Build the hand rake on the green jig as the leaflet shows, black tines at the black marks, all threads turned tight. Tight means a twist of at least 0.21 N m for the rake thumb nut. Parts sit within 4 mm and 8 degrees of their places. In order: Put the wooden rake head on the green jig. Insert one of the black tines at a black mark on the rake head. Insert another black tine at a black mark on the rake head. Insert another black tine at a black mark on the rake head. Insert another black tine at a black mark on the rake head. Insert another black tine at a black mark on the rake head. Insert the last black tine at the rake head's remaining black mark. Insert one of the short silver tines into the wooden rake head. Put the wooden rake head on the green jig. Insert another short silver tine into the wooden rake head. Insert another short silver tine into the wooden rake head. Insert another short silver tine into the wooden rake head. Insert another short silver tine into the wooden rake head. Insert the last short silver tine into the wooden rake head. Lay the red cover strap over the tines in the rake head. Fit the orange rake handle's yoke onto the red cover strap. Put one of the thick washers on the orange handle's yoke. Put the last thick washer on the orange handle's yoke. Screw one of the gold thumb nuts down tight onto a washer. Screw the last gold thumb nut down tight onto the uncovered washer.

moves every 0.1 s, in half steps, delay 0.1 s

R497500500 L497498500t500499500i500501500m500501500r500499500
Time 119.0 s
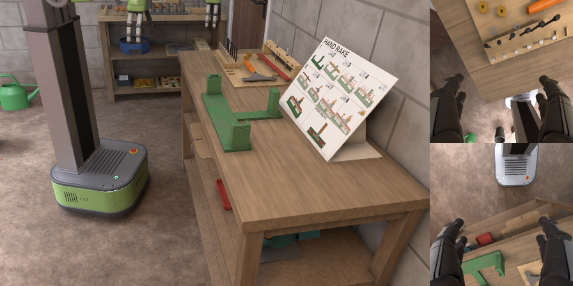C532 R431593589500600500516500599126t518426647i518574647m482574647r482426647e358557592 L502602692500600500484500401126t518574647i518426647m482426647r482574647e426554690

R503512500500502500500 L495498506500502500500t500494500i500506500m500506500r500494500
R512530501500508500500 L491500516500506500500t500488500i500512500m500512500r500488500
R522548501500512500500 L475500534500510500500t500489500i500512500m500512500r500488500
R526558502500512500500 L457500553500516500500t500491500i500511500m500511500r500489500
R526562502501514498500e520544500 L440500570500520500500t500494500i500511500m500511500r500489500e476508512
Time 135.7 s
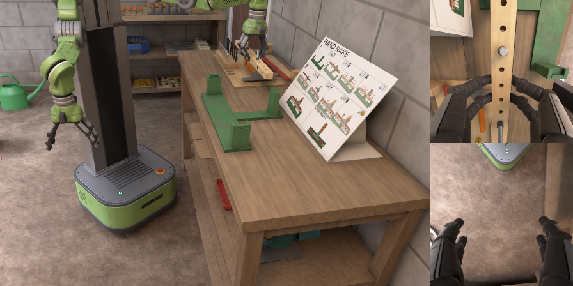C532 R389656488500600500600500509126t518426647i518574647m482574647r482426647e372588563 L540608581498600500402498479023t518519645i518480645m482480645r482519645e477560621

L451500400e492488453
L452498399e494486451
L451498400e495486445
Re501502498 L451498400e497486443
L451496400
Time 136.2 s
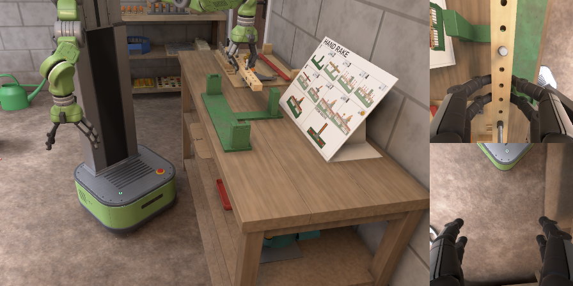C532 R389656488500600500600500509126t518426647i518574647m482574647r482426647e372588563 L528609554498600500402498479023t518519645i518480645m482480645r482519645e475557609

L453496402
L457500412
L464504424
L474514447
L483526468
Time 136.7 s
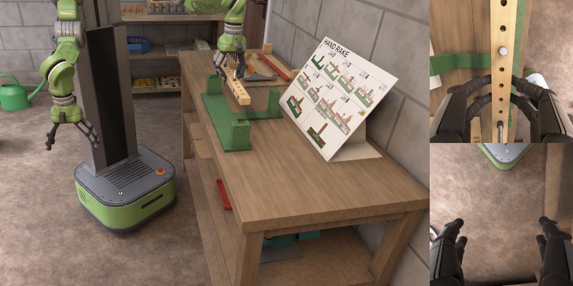C532 R389656488500600500600500509126t518426647i518574647m482574647r482426647e372588563 L516610530498600500402498479023t518519645i518480645m482480645r482519645e473551594

L494536488
L497536498
L500528503
L499520504
L500508503
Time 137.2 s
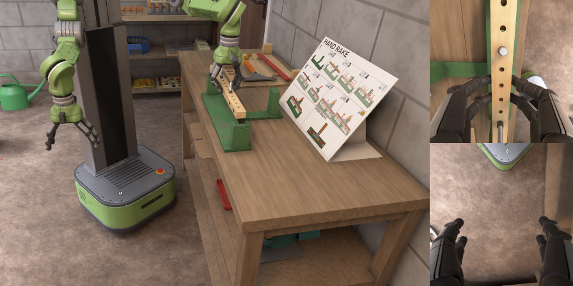C532 R389656488500600500600500509126t518426647i518574647m482574647r482426647e372588564 L514618525498600500402498479023t518519645i518480645m482480645r482519645e473553590

hold
hold
hold
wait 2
L499498504
L501498506
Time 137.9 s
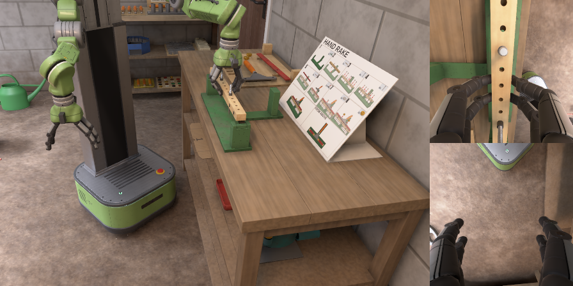C532 R389656488500600500600500509126t518426647i518574647m482574647r482426647e372588563 L514620525498600499402498479023t518519645i518480645m482480645r482519645e473554590

L501498506
hold
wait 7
L500498503
L500502503
L500506503
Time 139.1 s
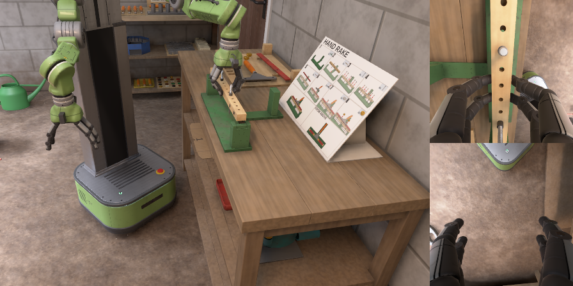C532 R389656488500600500600500509126t518426647i518574647m482574647r482426647e372588563 L515620525498600499402498479023t518519645i518480645m482480645r482519645e473554591

L499506504500500497500
L499506504
L498508503t500471485i500544472
L499508502
L500508503
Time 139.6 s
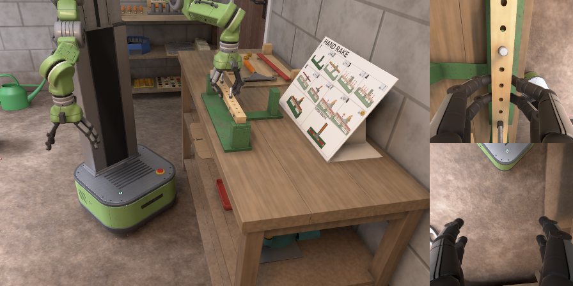C532 R389656488500600500600500509126t518426647i518574647m482574647r482426647e372588563 L515623525499600499402499479023t518519645i518480645m482480645r482519645e473556591

L500506503
L500506503
L498504503
L498502503
hold
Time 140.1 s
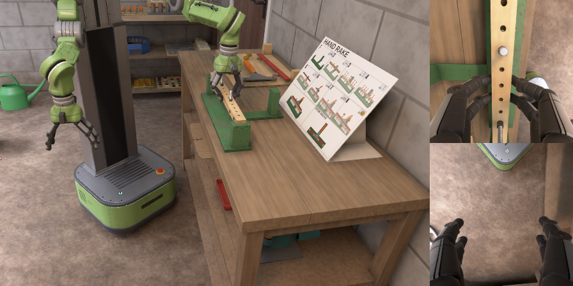C532 R389656488500600500600500509126t518426647i518574647m482574647r482426647e372588563 L515625525499600499402499479023t518519645i518480645m482480645r482519645e473556591

hold
Lt500475488i500539477m500539478r500462478
L499500504t500489496i500518493m500518493r500482493
L499492504t500501500i500500501m500500501r500500501
L498484503t500501500i500499500m500499500r500501500
L499480502t500501500i500499500m500499500r500501500
L499482502t500501499i500499499m500499499r500501499
Lt500504500i500497500m500497500r500504500
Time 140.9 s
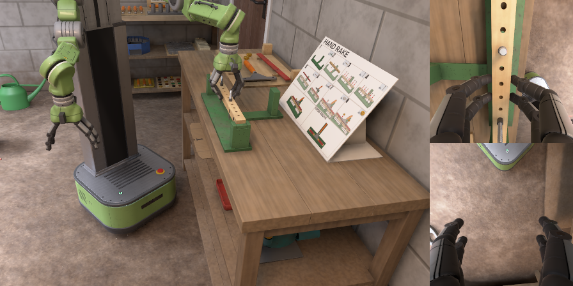C532 R389656488500600500600500509126t518426647i518574647m482574647r482426647e372588563 L515623525499600499402499479028t518521645i518477646m482477646r482521646e473556591

Lt500506500i500495500m500495500r500507500
Lt500505502i500495501m500495501r500506501
hold
R500496503e501494496 L500498503t500502501e503502500
R500488503e501486496 L500488503r500501500e503494500
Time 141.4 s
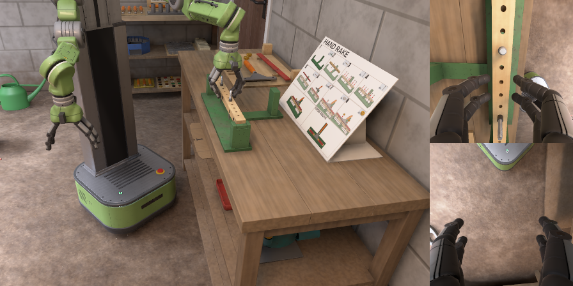C532 R389656488500600500600500509126t518426647i518574647m482574647r482426647e372588563 L515622525499600499402499479040t518528646i518472646m482472646r482528646e473555591

R499472502e500476497 L500472503i500499500e503478500
R499458502e501470498 L499458502e501466498
R499458502e501468498 L498458503e501464498
R500466503e501470498 L498464503e503466500
R500470503e501470496 L499470504e504470498
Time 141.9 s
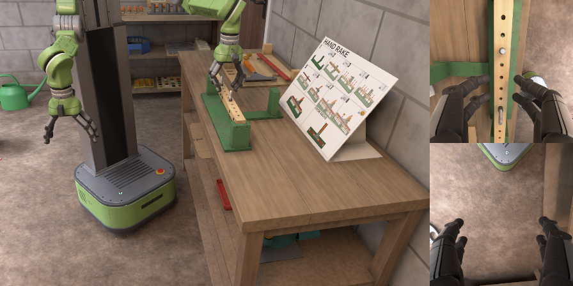C532 R389649488500600500600500510126t518426647i518574647m482574647r482426647e372582564 L515615525499600499402499479042t518529646i518471646m482472646r482529646e473550591

R502468501e501470498 L500470503e504470498
R500470503e501470498 L500470503e502470497
R499470502e501470498 L498470503e502468497
R499474502e501470496 L498474503e503470500
R499484502e501476496 Le503478500
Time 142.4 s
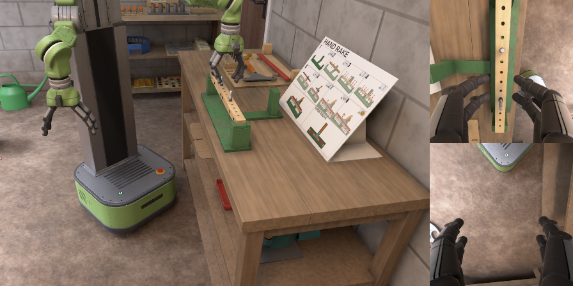C532 R389642488500600500600500509126t518426647i518574647m482574647r482426647e372574564 L515607525499600499402499479042t518529646i518471646m482472646r482529646e473542591

Re501490498
hold
hold
hold
B500499501
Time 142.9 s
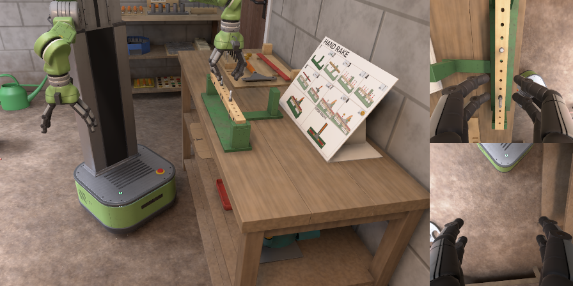C532 R389640488500600500600500509126t518426647i518574647m482574647r482426647e372572563 L515606525499600499402499479042t518529646i518471646m482472646r482529646e473540591

B504495507
B511488517
B519479529
B527471540
B534465550
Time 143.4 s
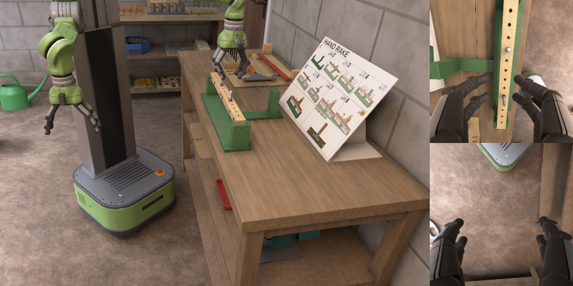C532 R395639484500600500599500514126t518426647i518574647m482574647r482426647e375572557 L519605527499600499403499474042t518529646i518471646m482472646r482529646e474540589

B540459559
B543455565
B546452570
B548451572
B550451573
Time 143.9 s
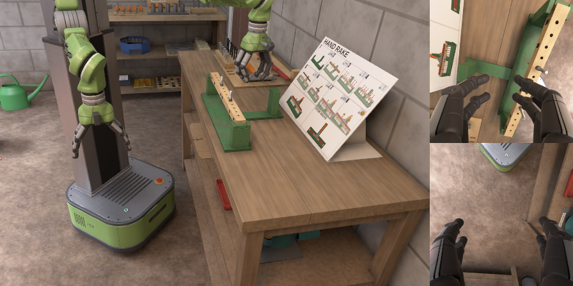C532 R427640457500600500594500535126t518426647i518574647m482574647r482426647e392572526 L539606525499600499411499454042t518529646i518471646m482472646r482529646e482540578

B549452572
B546454568
B541457563
B536462554
B530468545
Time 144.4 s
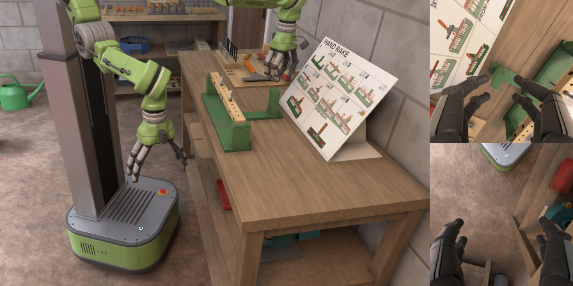C532 R471640437500600501582500557126t518426647i518574647m482574647r482426647e419572495 L562606531499600499425499434042t518529646i518471646m482472646r482529646e493540569

B523475535
B515484524
B507492512
R496496505
hold
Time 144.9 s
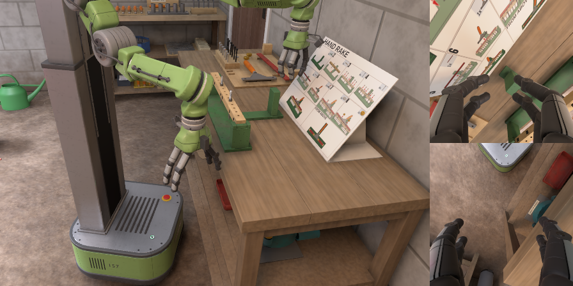C532 R492640432500600500575500566126t518426647i518574647m482574647r482426647e434571484 L572606536500600499433499426042t518529646i518471646m482472646r482529646e499540565

hold
hold
hold
hold
hold
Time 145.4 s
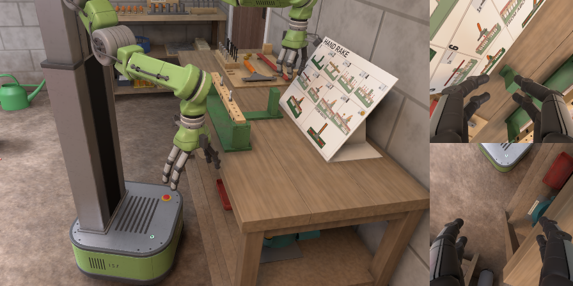C532 R491640433500600500575500566126t518426647i518574647m482574647r482426647e434572484 L571606536500600499433499426042t518529646i518471646m482472646r482529646e499540565

hold
hold
L490498525500514500500t500496500i500504500m500503500r500497500
L483498547500532500500t500491500i500509500m500504500r500491500
L474500573500552500500t500495500i500505500m500504500r500496500
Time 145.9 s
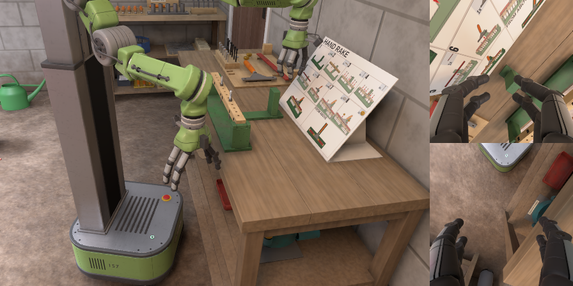C532 R491640433500600500575500566126t518426647i518574647m482574647r482426647e434572484 L571605538500600499431499428041t518528646i518472646m482472646r482528646e499540566

L470500592500566500500t500495500i500505500m500504500r500495500
L467500604500574500500t500497500i500504500m500504500r500496500
L464500607500578500500m500504500
L463500609502580501500t500499500i500501500m500501500r500499500
L463500609502580501500t500493498i500509497m500509497r500491497
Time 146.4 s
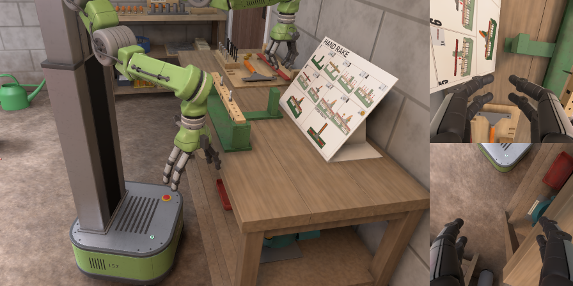C532 R492640433500600500575500566126t518426647i518574647m482574647r482426647e434572484 L564606560500600499403500478024t518520646i518480646m482478646r482520646e488550578

Re501498498 L466498609502578501500t500499500i500501500m500501500r500499500e469534542
L466500609502578501500t500496499i500506499m500506499r500494499
L466500609502578501500t500503501i500496502m500498502r500503502
L464500607500578500500i500497501
L464500607500580500500t500503501
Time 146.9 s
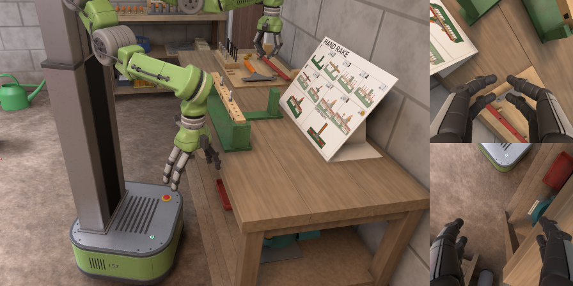C532 R492640433500600500575500566126t518426647i518574647m482574647r482426647e434571484 L555606588500600499411500547016t518516646i518485646m482483646r482516646e479558589

L464500607502580501500r500502500
L465500606503578500500
L465500606501578498500
L464500607500580500500
L464498607502580501500
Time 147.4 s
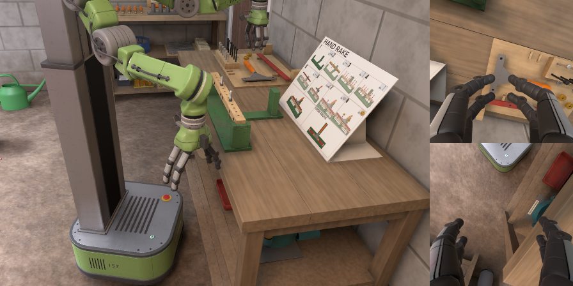C532 R492640433500600500575500566126t518426647i518574647m482574647r482426647e434571484 L546606616500600499463501593022t518519647i518481647m482481647r482519647e474563598

L464498607502580501500
L465498606501578498500
L467500600501574498500
L468504588502566501500
L476514567502548501500
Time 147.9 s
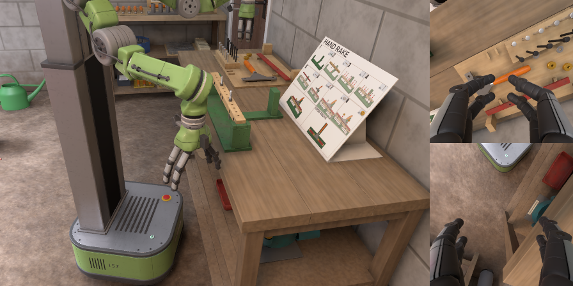C532 R492640433500600500575500566126t518426647i518574647m482574647r482426647e434571484 L538606644500600499531501595022t518519647i518481647m482481647r482519647e473566608

L486528544503530500500
L492540521501514498500
L494544508
L497534500
L498522499
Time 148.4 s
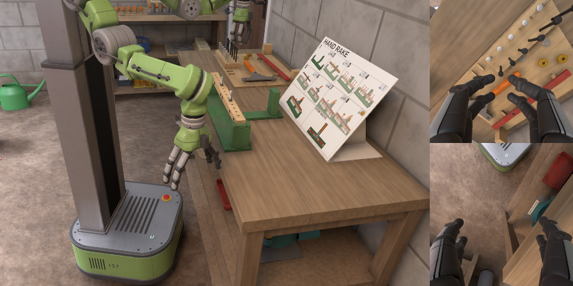C532 R492640433500600500575500566126t518426647i518574647m482574647r482426647e434571484 L534614654500600499554501584022t518519647i518481647m482481647r482519647e473569613

L498510499
L497504498
hold
L498500499
hold
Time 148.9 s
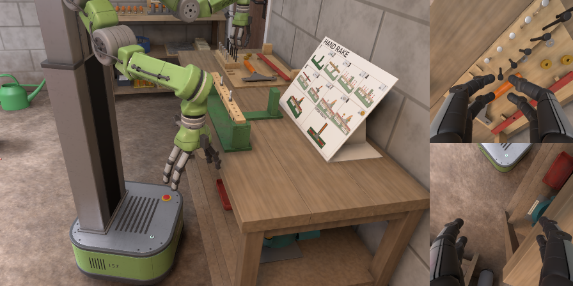C532 R492640433500600500575500566126t518426647i518574647m482574647r482426647e434571484 L534617654500600499554501584022t518519647i518481647m482481647r482519647e472570612

hold
hold
hold
L498498496
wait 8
L501510496502502501500
L502520494503502500500
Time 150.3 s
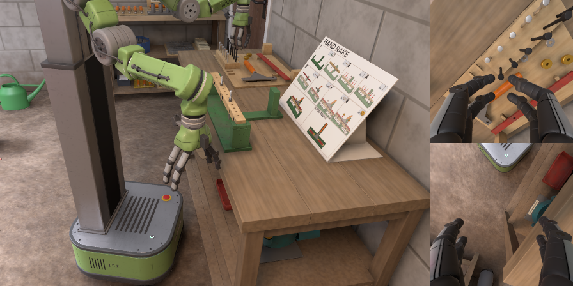C532 R492640433500600500575500566126t518426647i518574647m482574647r482426647e434571484 L534617654500600499554501584022t518519647i518481647m482481647r482519647e472571612

L501526496
L500524497
L498520499
L498514499
L498508499
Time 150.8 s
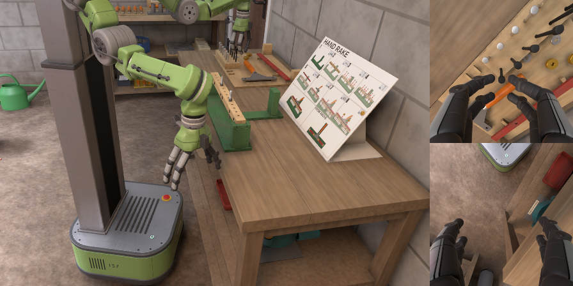C532 R492640433500600500575500566126t518426647i518574647m482574647r482426647e434571484 L535624653500600500555500584022t518519647i518481647m482481647r482519647e471572611

L498504499
hold
hold
hold
L498500499t500498499i500503499m500504499r500497499
Lt500495499i500507498m500507498r500493498
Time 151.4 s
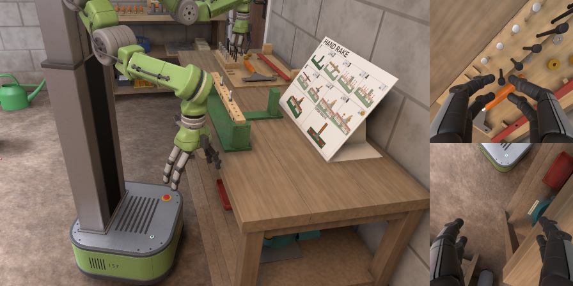C532 R492640433500600500575500566126t518426647i518574647m482574647r482426647e434571484 L535625653500600500555500584022t518519647i518481647m482481647r482519646e471573611

Lt500495500i500505500m500505500r500496500
Lm500504501r500497501
Lt500497501i500502501m500503501r500498501
L497500500t500496500i500504500m500505500r500496500
Lt500495500i500505500m500506500r500495500
Lt500495500i500505500m500505500r500495500
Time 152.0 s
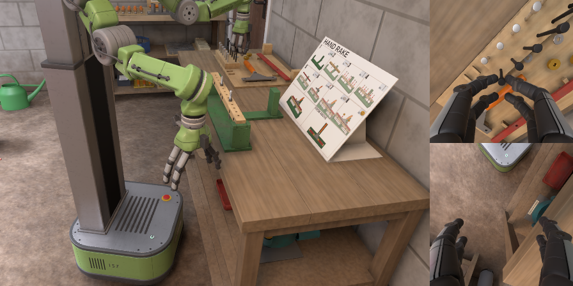C532 R492640433500600500575500566126t518426647i518574647m482574647r482426647e434571484 L535625653500600500555500584009t518512647i518487646m482489647r482513646e471573611

Lt500495500i500504500m500505500r500496500
Lt500501500i500499500m500504500r500495500
Lr500495500
Lt500496498i500506498m500504498r500497498
Lt500492497i500510496m500508495r500493496
hold
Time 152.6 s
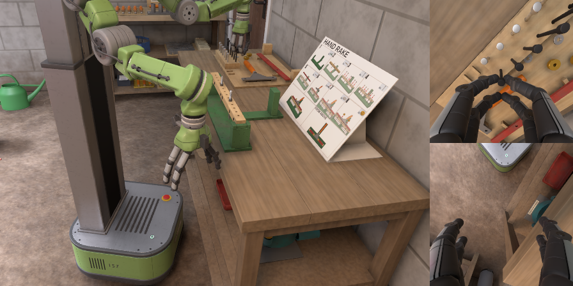C532 R492640433500600500575500566126t518426647i518574647m482574647r482426647e434571484 L535625653500600500555500584005t518510647i518489647m482494647r482507647e471573611

Lm500507497
hold
hold
L498476499
L498452499
L499436494
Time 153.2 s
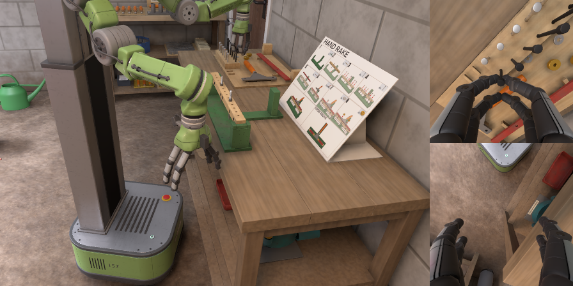C532 R492640433500600500575500566126t518426647i518574647m482574647r482426647e434571484 L535624653500600500554500584002t518508646i518490647m482495646r482507646e471572611

L497434483
L498430459499500502500
L500430436
L499432416
L499438403
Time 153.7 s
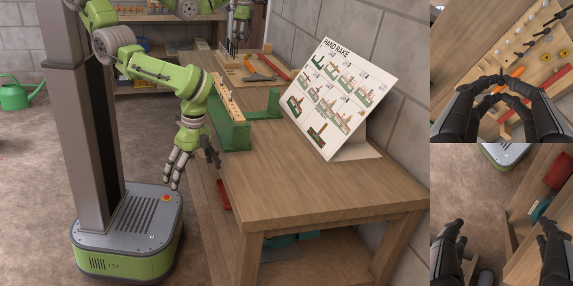C532 R492640433500600500575500566126t518426647i518574647m482574647r482426647e434571484 L535607646500600501554499584002t518508646i518490647m482495646r482507646e471568608

L497456392
L496474386
L497490382
L497498382
L495502380
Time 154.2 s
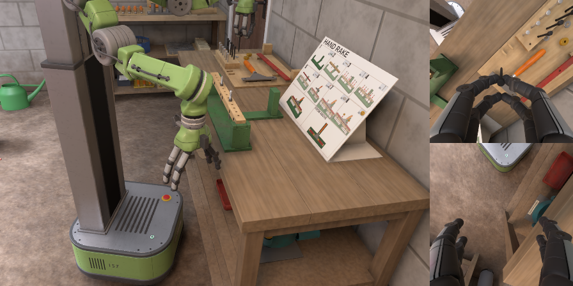C532 R492640433500600500575500566126t518426647i518574647m482574647r482426647e434571484 L535597618500600501554499584002t518508646i518490647m482495646r482507646e466562597

L488502383
L476500384
L459500389
L443500397
L430500405
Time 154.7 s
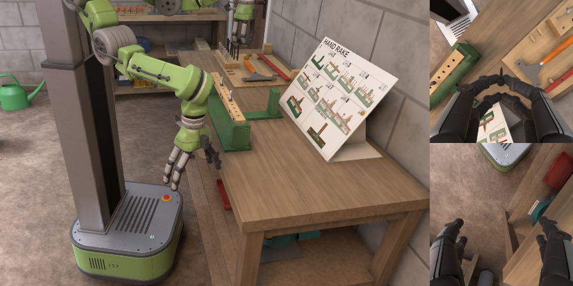C532 R492640433500600500575500566126t518426647i518574647m482574647r482426647e434571484 L531597589500600501554499584002t518508646i518490647m482495646r482507646e458560589

Re500502500 L425500413e429468496
L423502422e434476502
L436504439e451490506
L453506456
L473508476
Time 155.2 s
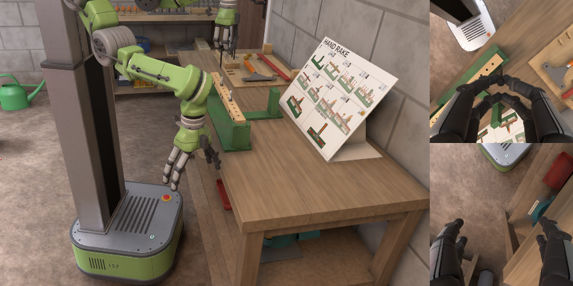C532 R491640433500600500575500566126t518426647i518574647m482574647r482426647e434572484 L513597567500600501554499584002t518508646i518490647m482495646r482507646e442556588

L487516491
L497512498
L498506499
L497502500
hold
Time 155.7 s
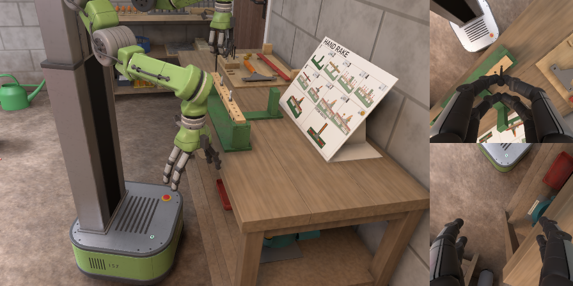C532 R492640433500600500575500566126t518426647i518574647m482574647r482426647e434572484 L510599564500600500554500584002t518508646i518490647m482495646r482507646e440557588

hold
hold
hold
L498500503
hold
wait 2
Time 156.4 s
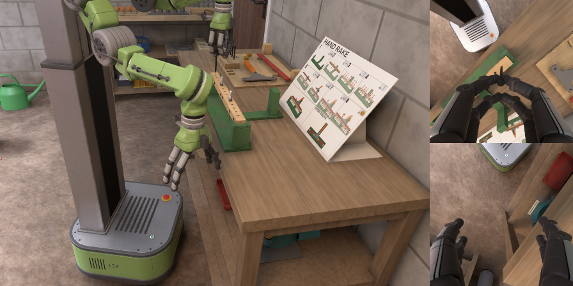C532 R492640433500600500575500566126t518426647i518574647m482574647r482426647e434572484 L510600564500600500554500584002t518508646i518490647m482495646r482507646e440557588

L498506503498500499500
L499514504
L499520504497500500500
L499524502
L499534502498500499500
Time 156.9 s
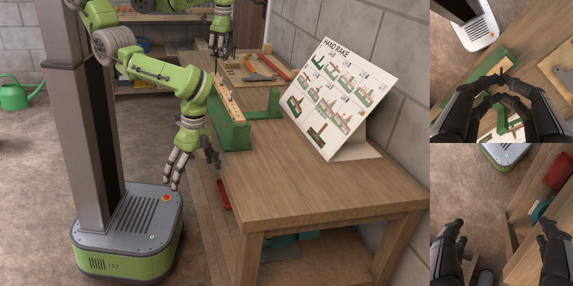C532 R492640433500600500575500566126t518426647i518574647m482574647r482426647e434572484 L510603564499600499555501584002t518508646i518490647m482495646r482507646e439559588

L497544500500500497500
L496552502500500497500
L497556500498500496500t500496498i500507497m500505497r500496498
L499546502t500499499i500502499m500502499r500498499
L498532503t500501500i500499500m500499500r500501500
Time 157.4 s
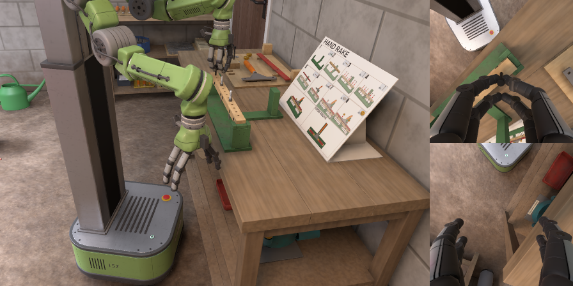C532 R492640433500600500575500566126t518426647i518574647m482574647r482426647e434572484 L510616564501600498555501584003t518508646i518490647m482495646r482507646e437565589

L498516503t500501500m500499500r500501500
Lt500502500i500498500m500498500r500502500
L497502500t500503500i500497500m500497500r500502500
Lt500506500i500494500m500493500r500506500
Lt500511500i500489500m500489500r500508500
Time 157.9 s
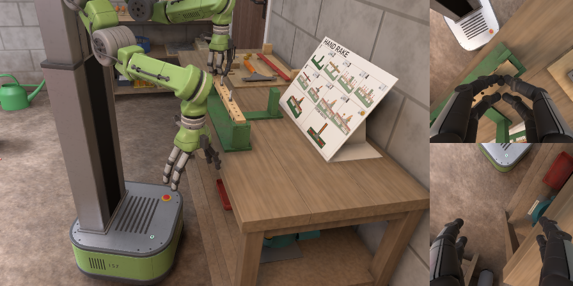C532 R492640433500600500575500566126t518426647i518574647m482574647r482426647e434572484 L510619564502600498555501584007t518510646i518488646m482492646r482510646e436567589

Lt500511500i500489500r500508500
Lt500510500i500490500
L499494502t500506501
L499476502t500501501i500499500
L502456504t500498500i500503499m500503499r500497499
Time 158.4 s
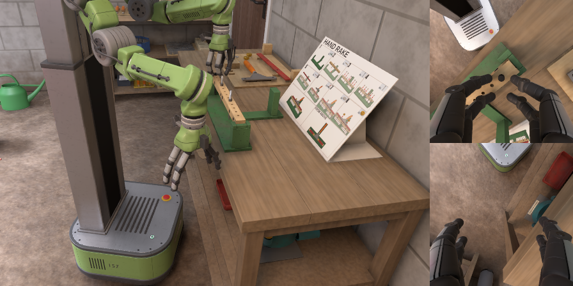C532 R492640433500600500575500566126t518426647i518574647m482574647r482426647e434572484 L510618564501600498554501584032t518523646i518476646m482482646r482518646e436567589

L509446511t500495499i500509499m500507498r500493498
L521452525t500497500i500503500m500499500r500501500
L540470544t500501500i500498501m500498501r500502501
L558486559t500497500i500502500m500501500r500499500
L570494573t500500501i500501501m500497501r500503501
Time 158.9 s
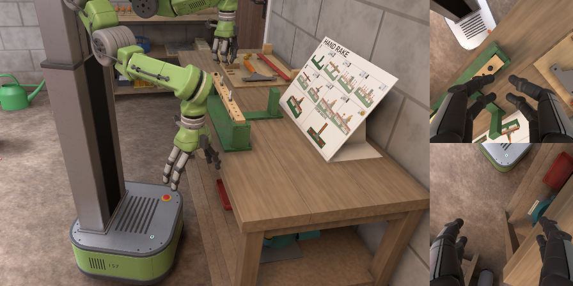C532 R491640433500600500575500566126t518426647i518574647m482574647r482426647e434572484 L516608571501600497555501584025t518520646i518479646m482483646r482517646e440563588

L571498586503500500500r500502501
L561498596
L548498601
L524498599
L509498590e520508520
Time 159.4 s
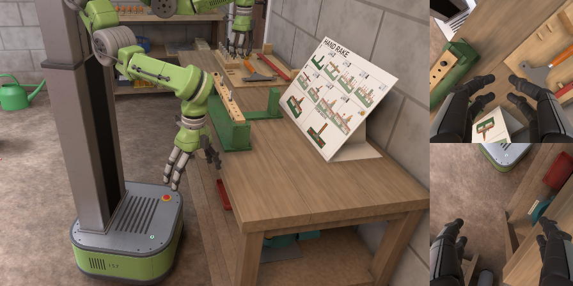C532 R492640433500600500575500566126t518426647i518574647m482574647r482426647e434572484 L532607594501600498555501584023t518519647i518481647m482481647r482518647e455562590

L497500572503500500500e511508515
L494500560e506506512
L491498563e505502514
Re501492498 L492500579e510504520
L496500598e520500527
